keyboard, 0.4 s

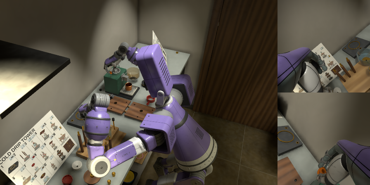R -205 1056 1527, 0 100 0, -100 0 0, 13, tips 15 31 124, 24 58 125, 6 61 125, -11 43 56. L -249 929 901, 0 100 0, 85 0 -53, 43, tips 15 -18 124, 24 -75 126, 6 -76 125, -10 -40 66. Base. Camera 1313, 0 64 77, 100 -1 0

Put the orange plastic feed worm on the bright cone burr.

R> d14 r5 w86 e6 x13 L> x1
